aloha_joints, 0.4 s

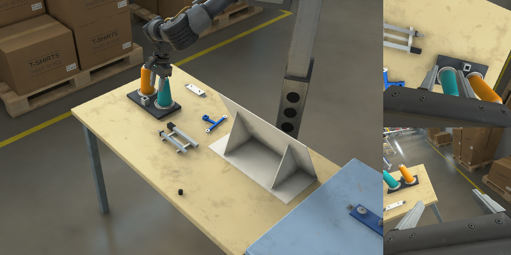R joints 6 61 -51 111 4 -5 -141, 461 -277 251, 69 58 -42, 67 -73 10, 110. L joints 54 51 -84 99 -66 -35 12, 452 378 173, 15 9 -98, 87 -48 9, 42. Torso joints 939. Camera -158 1782 1211, 23 -73 -64, -95 -31 1
[0.943, 0.898, -1.474, 1.736, -1.157, -0.611, 0.212, 0.38, 0.099, 1.067, -0.894, 1.931, 0.062, -0.083, -2.461, 1.00, 0.939]

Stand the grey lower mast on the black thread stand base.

[1.046, 0.778, -1.661, 1.563, -1.345, -0.494, 0.853, 0.38, 0.099, 1.065, -0.894, 1.928, 0.062, -0.082, -2.461, 1.00, 0.940]
